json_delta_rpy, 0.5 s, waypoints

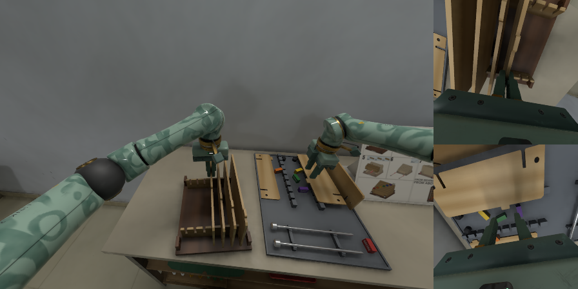R 573 -378 875, 1 2 -100, -100 9 -1, 36. L 524 21 923, -8 0 -100, -6 100 0, 5. Base. Head 0 39. Camera 170 0 1340, 78 0 -63, 0 -100 0

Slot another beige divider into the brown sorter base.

{"right": {"position": {"x": 0.0, "y": 0.0, "z": 0.1}}, "left": {"position": {"x": -0.1, "y": -0.1, "z": -12.1}, "rotation": {"roll": 0.0, "pitch": 0.1, "yaw": 0.0}, "grip": 0.00}, "base": {"forward": 0.1, "left": -0.1, "turn_left": 0.0}}
